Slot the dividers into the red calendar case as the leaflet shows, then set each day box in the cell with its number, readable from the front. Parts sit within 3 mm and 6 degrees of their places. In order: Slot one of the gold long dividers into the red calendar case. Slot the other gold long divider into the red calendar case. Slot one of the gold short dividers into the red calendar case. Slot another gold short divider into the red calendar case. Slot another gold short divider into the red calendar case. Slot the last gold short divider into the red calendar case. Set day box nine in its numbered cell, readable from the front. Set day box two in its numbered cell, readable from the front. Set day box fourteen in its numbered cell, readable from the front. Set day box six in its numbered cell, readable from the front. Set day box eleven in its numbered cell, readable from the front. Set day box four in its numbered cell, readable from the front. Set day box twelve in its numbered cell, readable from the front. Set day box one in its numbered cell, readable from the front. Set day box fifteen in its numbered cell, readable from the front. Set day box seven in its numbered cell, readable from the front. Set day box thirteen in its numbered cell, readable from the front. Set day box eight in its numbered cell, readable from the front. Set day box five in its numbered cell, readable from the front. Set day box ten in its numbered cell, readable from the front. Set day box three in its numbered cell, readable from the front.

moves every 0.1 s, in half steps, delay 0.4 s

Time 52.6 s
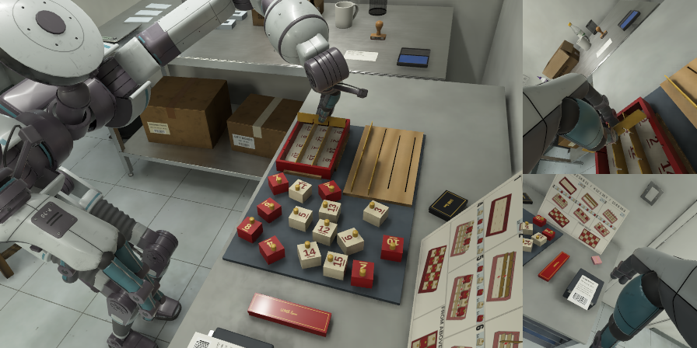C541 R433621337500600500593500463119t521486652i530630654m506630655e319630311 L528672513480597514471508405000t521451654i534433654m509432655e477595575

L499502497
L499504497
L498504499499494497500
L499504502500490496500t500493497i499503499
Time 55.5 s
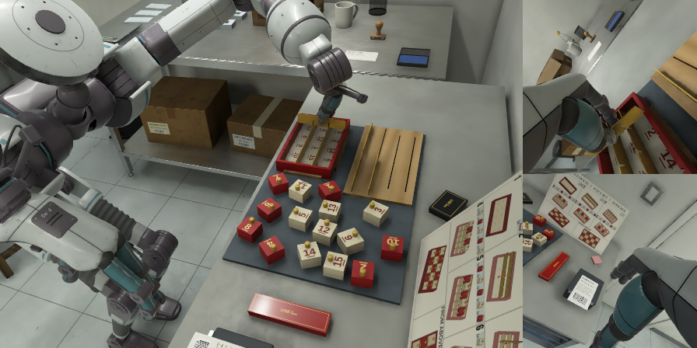C541 R433621337500600500593500463119t521486652i530630654m506630655e319630311 L528673511472595515461503408000t521451653i534432655m509433654e477596575

hold
hold
hold
L500502500502502496500
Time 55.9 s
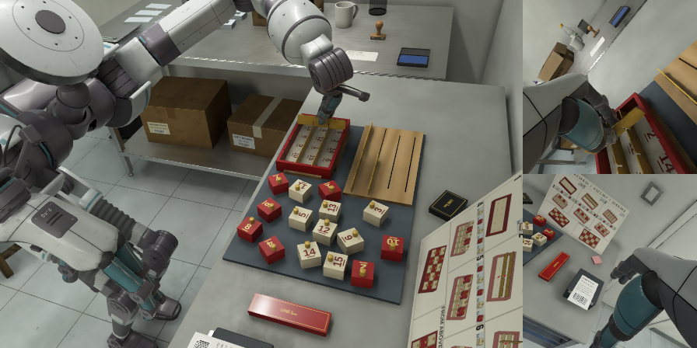C541 R433621337500600500593500463119t521486652i530630654m506630655e319630311 L528674512473596512467503406000t521451653i533433654m509433654e478596575

L498502499504502495500
L498502499504504495500
L498502499504504495500
L500502500504504495500
L500500500502504496500
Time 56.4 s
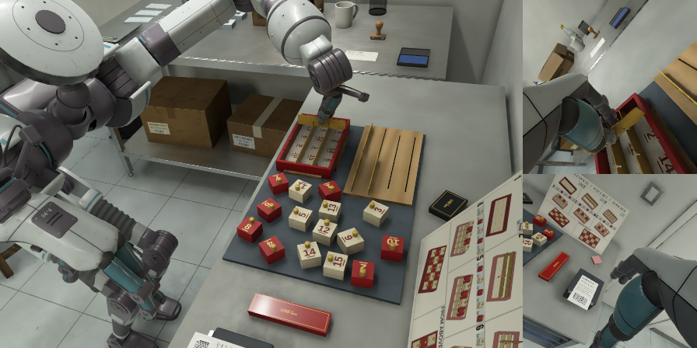C541 R433621337500600500593500463119t521486652i530630654m506630655e319630311 L528674512475596514466504406000t521451653i533433654m509433654e478596575

L499500502499504497500
L500500504499504497500
L500502504499506497500
L501502503499506497500
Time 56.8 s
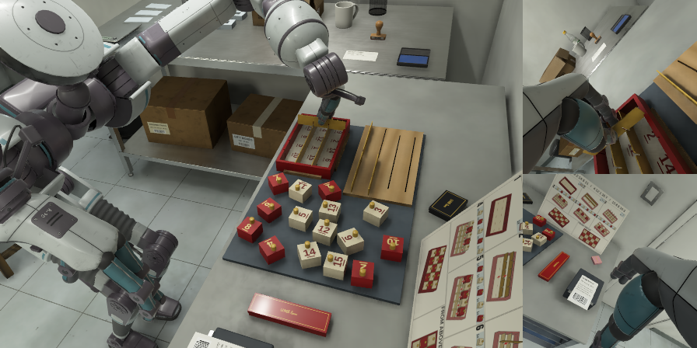C541 R433621337500600500593500463119t521486652i530630654m506630655e319630311 L528674512478596517463508407000t521451653i533433654m509433654e478596574

L498502499499500497500
L496504498497494496500
L499504497499494497500
L500502500
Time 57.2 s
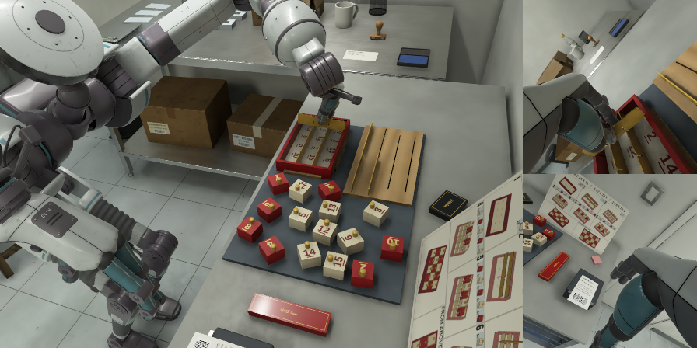C541 R433621337500600500593500463119t521486652i530630654m506630655e319630311 L528674512481597517460508409000t521451653i533432654m509433654e477596576

hold
hold
hold
hold
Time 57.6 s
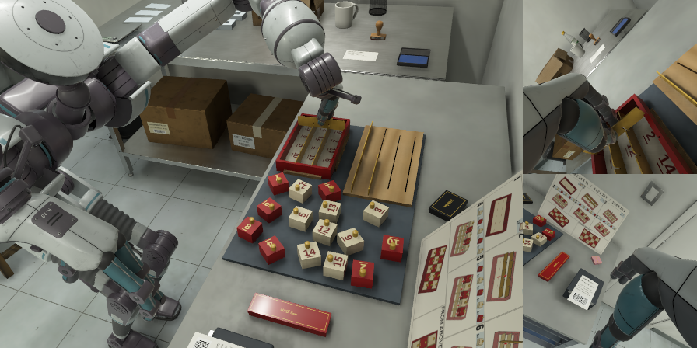C541 R433621337500600500593500463119t521486652i530630654m506630655e319630311 L528675512482597516463509408000t521451653i533433654m509433654e477596576

hold
L498500499
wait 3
L500502500t501490497i499505498m500504498
L500506500502500501500t502487496i499506498m500506498
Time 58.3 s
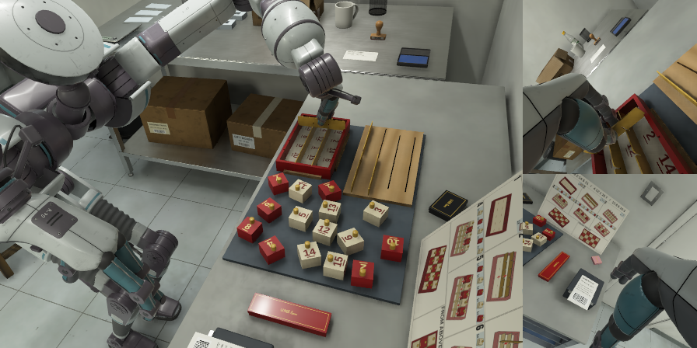C541 R433621337500600500593500463119t521486652i530630654m506630655e319630311 L527675512482597516463509408000t521451653i533433654m509433654e477596576

L500510500
L501510498502500501500
L500510500m499506497e502496492
L498510499e502500496
L498510499e501500498
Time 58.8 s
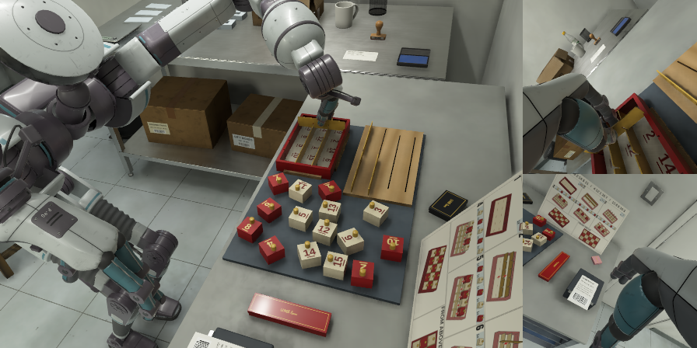C541 R433621337500600500593500463119t521486652i530630654m506630655e319630311 L527676512482597517463509408000t521450653i534433654m509433655e477597576

L500512500e503504499
L500512500
L500500500
hold
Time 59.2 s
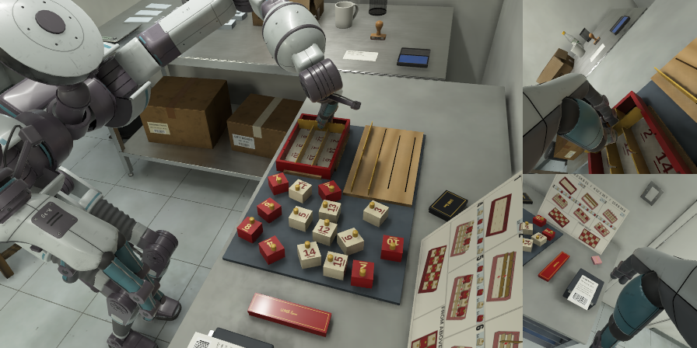C541 R433621337500600500593500463119t521486652i530630654m506630655e319630311 L527678512481597518463510408000t521450653i534433654m509433655e478596575

hold
hold
hold
hold
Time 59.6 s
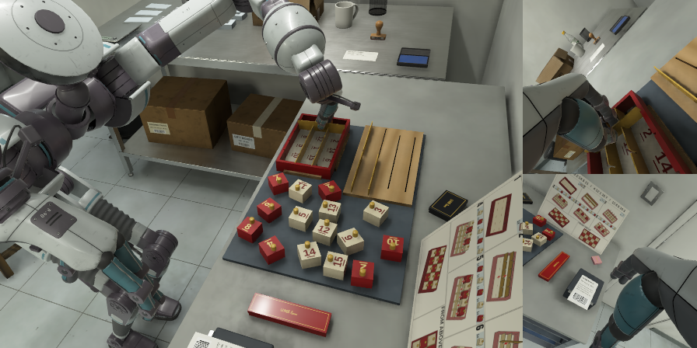C541 R433622337500600500593500463119t521486652i530630654m506630655e319630311 L527678512482597517463510408000t521450653i534433654m509433654e478597575

Lt501489497i499505498m499505498
L500498500t500492497i499504498m499504498
L500496500
L502500501501500503500i499504499m500504498
L503506499500500504500
L503512499500500504500
